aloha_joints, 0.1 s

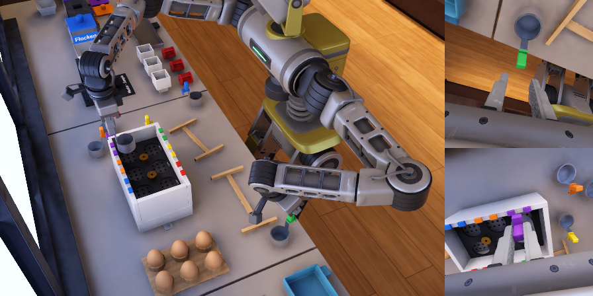R joints 107 12 -110 66 -68 82 50, 533 -59 220, 0 0 -100, 0 -100 0, 15. L joints 106 93 -120 134 -76 99 53, 179 326 142, -49 -10 -87, 20 -98 0, 33. Torso joints 407. Base. Camera 629 900 1070, -29 -64 -71, -91 41 0
[1.857, 1.622, -2.088, 2.333, -1.329, 1.732, 0.926, 0.30, 1.869, 0.209, -1.924, 1.158, -1.182, 1.435, 0.871, 0.14, 0.407, 0.000, 0.000, 0.000]

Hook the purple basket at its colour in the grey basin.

[1.857, 1.623, -2.088, 2.334, -1.329, 1.731, 0.925, 0.30, 1.832, 0.211, -1.940, 1.172, -1.208, 1.393, 0.878, 0.00, 0.407, 0.000, 0.000, 0.000]
